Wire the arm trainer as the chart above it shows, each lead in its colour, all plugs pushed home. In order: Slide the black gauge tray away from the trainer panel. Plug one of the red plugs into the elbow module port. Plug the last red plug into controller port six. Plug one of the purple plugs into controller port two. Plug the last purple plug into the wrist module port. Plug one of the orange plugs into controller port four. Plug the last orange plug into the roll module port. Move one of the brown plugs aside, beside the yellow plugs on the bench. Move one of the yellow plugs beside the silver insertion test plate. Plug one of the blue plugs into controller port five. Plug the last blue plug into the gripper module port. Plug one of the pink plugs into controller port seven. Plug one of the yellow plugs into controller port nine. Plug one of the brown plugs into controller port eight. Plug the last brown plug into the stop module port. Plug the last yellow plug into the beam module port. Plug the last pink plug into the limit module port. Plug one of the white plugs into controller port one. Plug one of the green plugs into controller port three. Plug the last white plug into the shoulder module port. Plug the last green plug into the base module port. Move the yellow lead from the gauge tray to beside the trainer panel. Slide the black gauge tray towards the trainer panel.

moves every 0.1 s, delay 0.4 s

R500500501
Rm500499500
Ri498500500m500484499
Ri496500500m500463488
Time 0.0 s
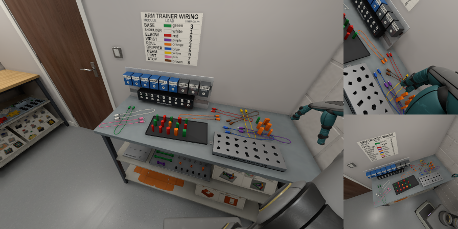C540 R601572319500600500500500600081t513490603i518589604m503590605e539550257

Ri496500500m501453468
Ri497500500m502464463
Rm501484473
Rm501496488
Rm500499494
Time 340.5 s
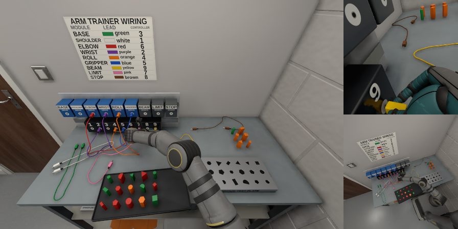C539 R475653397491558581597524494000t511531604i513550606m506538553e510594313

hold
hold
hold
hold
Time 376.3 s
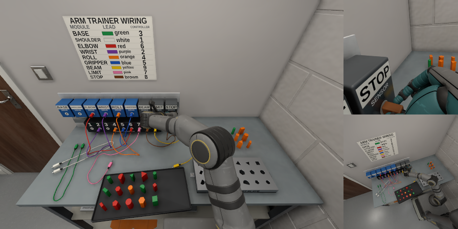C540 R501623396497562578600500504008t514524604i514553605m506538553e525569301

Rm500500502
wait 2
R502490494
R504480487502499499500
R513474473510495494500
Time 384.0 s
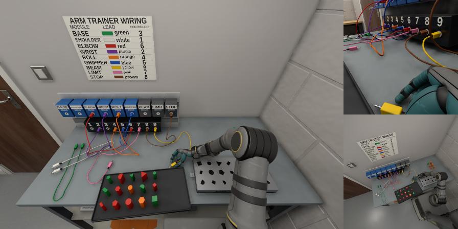C540 R504665347440566454439500579009t513524604i513556605m505536562e553572305

Ri500496500
Ri500496500
Rt500504499i501496499
Rt500509497i501492497m500500498
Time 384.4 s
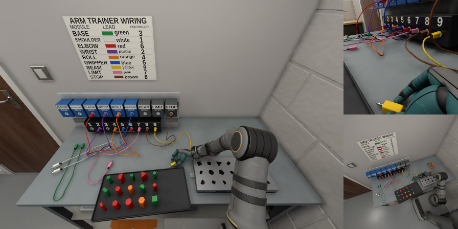C540 R504665347440566454439500579004t513528605i513552605m505536562e553572305

Rt500507497i501494497m500500497
Rt500507498i501494498
Rm500500497
hold
Rm500500497
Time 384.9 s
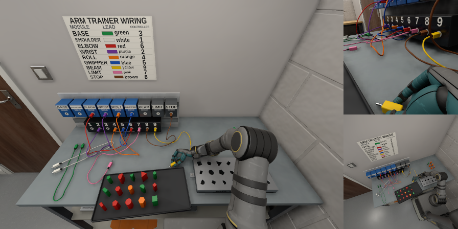C540 R504665347440566454439500579002t513529604i513550605m505536561e553572305

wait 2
R502489501500502501500m500501498
R504477501499504503500
R508470503499508507500
R512470504499511511500
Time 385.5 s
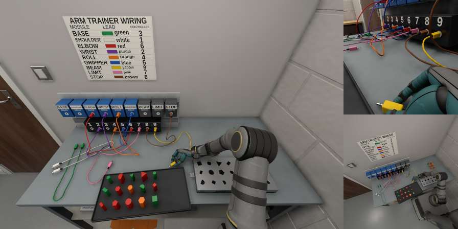C540 R504665347440566454439500579002t513529604i513550605m505537556e553572305

R513472506499514513500
R513474507499515514500
R511473508499516513500
R509473508500517513500
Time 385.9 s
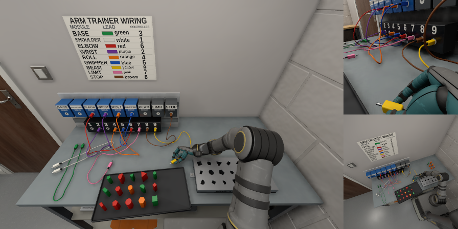C540 R505658348435563457443498582002t513529604i513551605m505538555e553569302

R507471509501517512500
R506472510501517512500
R506472511502517511500
R506472512502518511500
